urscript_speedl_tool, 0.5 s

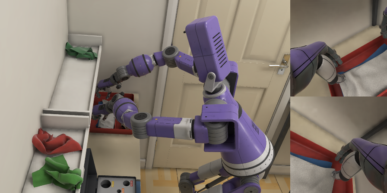R -136 1232 1647, -3 99 10, -98 -5 18, 31, tips 15 24 124, 23 70 125, 6 70 125, -10 40 66. L -135 1234 1448, -2 97 26, 99 5 -12, 30, tips 15 -24 124, 24 -69 126, 6 -70 126, -10 -40 66. Base. Camera 1305, 6 59 80, 100 -9 0

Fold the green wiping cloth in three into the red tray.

speedl(in_tool([-0.006, -0.018, -0.040, -0.03, -0.01, 0.01]), a=5) # right
rq_move(174) # right
set_thumb([0.000, 0.000, 0.000]) # right
set_index([0.000, 0.000, 0.000]) # right
set_middle([0.000, 0.000, 0.000]) # right
set_ring([0.000, 0.000, 0.000]) # right
speedl(in_tool([0.001, 0.024, -0.042, 0.01, 0.04, 0.01]), a=5) # left
rq_move(174) # left
set_thumb([0.000, 0.000, 0.000]) # left
set_index([0.000, 0.000, 0.000]) # left
set_middle([0.000, 0.000, 0.000]) # left
set_ring([0.000, 0.000, 0.000]) # left
set_base([0.000, 0.000, 0.000])
